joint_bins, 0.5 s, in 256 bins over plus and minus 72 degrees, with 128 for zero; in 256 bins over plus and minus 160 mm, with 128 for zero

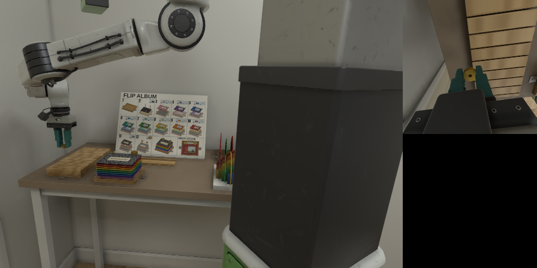R joints -64 75 101 61 -82 -74 32, 833 283 55, 0 0 -100, -51 -86 0, 24. Torso joints 485. Base. Camera -286 301 372, 83 -50 -25, -51 -86 4

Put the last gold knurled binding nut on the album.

124 127 126 138 132 125 41 47 129 128 128 128
